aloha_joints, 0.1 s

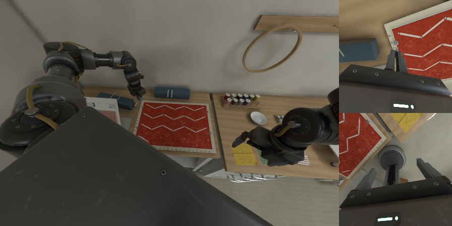R joints 107 24 -93 141 -80 13 -151, 354 -155 1108, 0 0 -100, 0 -100 0, 110. L joints 77 65 -99 96 -70 -8 117, 447 496 907, 0 1 -100, -4 -100 -1, 6. Torso joints 834. Base. Head 32 56. Camera 111 38 1518, 47 30 -83, 53 -85 0
[1.352, 1.139, -1.728, 1.669, -1.226, -0.136, 2.048, 0.06, 1.873, 0.411, -1.624, 2.467, -1.393, 0.224, -2.644, 1.00, 0.834, 0.000, 0.000, 0.000, 0.558, 0.978]

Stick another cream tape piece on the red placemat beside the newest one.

[1.327, 1.095, -1.713, 1.853, -1.252, -0.204, 2.134, 0.07, 1.873, 0.411, -1.625, 2.467, -1.393, 0.223, -2.644, 1.00, 0.834, 0.000, 0.000, 0.000, 0.557, 0.978]
